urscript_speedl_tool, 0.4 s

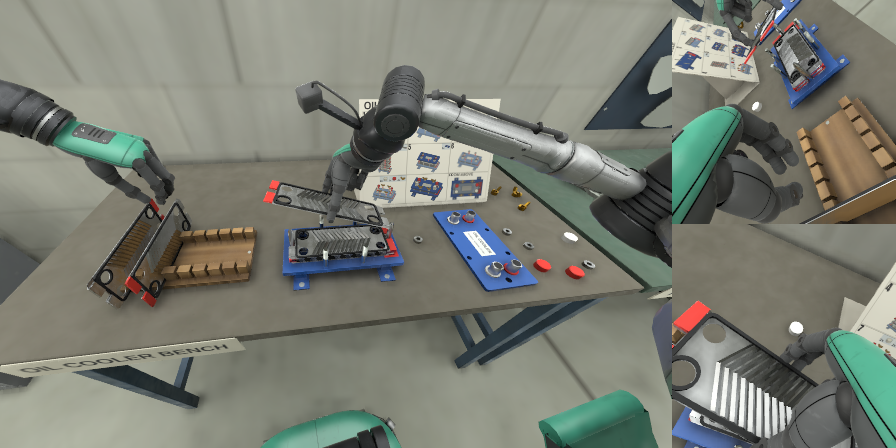R -1 277 345, -28 94 -19, -8 18 98, 81, tips 17 -2 125, 24 94 126, 6 94 125, -10 43 56, -22 42 51. L -338 268 338, 3 99 11, -99 5 -16, 14, tips 15 -32 125, 24 -61 126, 7 -61 126, -10 -40 66, -21 -39 60. Base. Head -14 37. Camera 1295, 2 70 72, 100 -3 0

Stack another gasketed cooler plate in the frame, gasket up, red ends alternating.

speedl(in_tool([-0.077, 0.015, 0.075, -0.36, -0.58, -0.17]), a=5) # right
rq_move(79) # right
set_thumb([-0.003, -0.001, -0.002]) # right
set_index([0.000, 0.000, 0.000]) # right
set_middle([0.000, 0.000, 0.000]) # right
set_ring([0.000, 0.000, 0.000]) # right
set_little([0.000, 0.000, 0.000]) # right
speedl(in_tool([-0.020, 0.052, 0.109, 0.02, 0.19, 0.06]), a=5) # left
rq_move(219) # left
set_thumb([0.000, 0.000, 0.000]) # left
set_index([0.000, 0.000, 0.000]) # left
set_middle([0.000, 0.000, 0.000]) # left
set_ring([0.000, 0.000, 0.000]) # left
set_little([0.000, 0.000, 0.000]) # left
set_base([0.000, 0.000, 0.000])
set_head([0.00, 0.00])
